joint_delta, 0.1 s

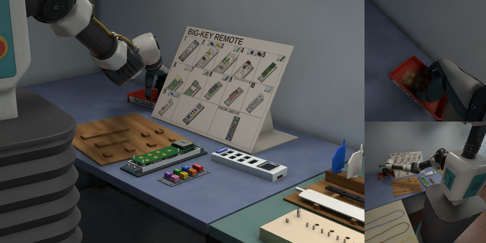R joints 29 44 50 19 -52 46, 481 -693 25, 13 6 -99, 46 -89 1, 35, tips 15 12 124, 16 80 126, 7 45 63, -10 43 56, -22 42 51. Torso joints 331. Base. Camera -1197 253 582, 80 -50 -32, -53 -85 -1

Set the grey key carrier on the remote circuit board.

R485521552516459512499t500499500i500500500m500498507r500498506l501498505 B500500500
